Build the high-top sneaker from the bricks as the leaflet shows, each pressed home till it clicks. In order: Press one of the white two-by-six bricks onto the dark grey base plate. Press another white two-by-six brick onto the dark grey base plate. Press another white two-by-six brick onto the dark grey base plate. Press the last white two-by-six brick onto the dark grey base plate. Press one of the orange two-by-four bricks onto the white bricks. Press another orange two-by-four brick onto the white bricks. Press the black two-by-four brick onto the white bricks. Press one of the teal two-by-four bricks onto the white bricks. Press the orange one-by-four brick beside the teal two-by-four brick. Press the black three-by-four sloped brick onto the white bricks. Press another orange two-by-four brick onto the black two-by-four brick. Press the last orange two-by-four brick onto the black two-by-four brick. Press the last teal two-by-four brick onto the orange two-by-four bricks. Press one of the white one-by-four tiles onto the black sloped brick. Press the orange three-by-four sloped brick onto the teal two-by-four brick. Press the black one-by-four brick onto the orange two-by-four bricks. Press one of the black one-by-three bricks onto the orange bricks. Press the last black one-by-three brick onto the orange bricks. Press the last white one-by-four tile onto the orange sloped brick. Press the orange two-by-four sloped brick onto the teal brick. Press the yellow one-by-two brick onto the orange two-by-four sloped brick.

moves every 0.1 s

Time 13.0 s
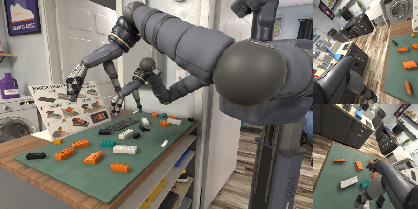C512 R469545433500600500419500442096t515488623i521606624m504606625r487607622l472604602e512541510 L460517367500600500596500527096t515512623i521394624m504394625r487393622l472396602e531500316

R500510500e500510500 L500510500e500510500
R500519500e500518500 L500518500e500518500
R500524500e501523501 L500524500e500523499
R500526500e502524501 L500527500e501525499
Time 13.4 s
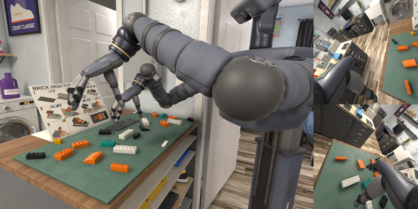C512 R469553433500600500419500442096t515488623i521606624m504606625r487607622l472604602e512548510 L460525367500600500596500527096t515512623i521394624m504394625r487393622l472396602e532507316

R500524500e502522501 L500524500e500524499
R501520500e500520500 L501520500e500521500
R501514500e497518498 L501514500e499517501
R500506500e497511498 L500507500
